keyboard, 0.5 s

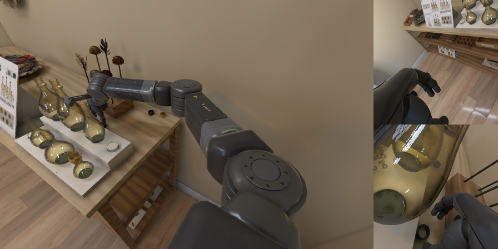R -361 479 545, 0 100 0, -71 0 70, 51, tips 15 14 124, 24 80 125, 7 80 125, -10 41 66, -21 39 60. L -519 258 -180, 0 100 1, 57 0 -82, 44, tips 15 -17 124, 24 -77 125, 6 -76 125, -10 -40 66, -21 -39 59. Base. Head -57 40. Camera 1335, 5 67 74, 100 -8 0

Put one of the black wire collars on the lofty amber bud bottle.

R> a1 f15 s1 L> x1
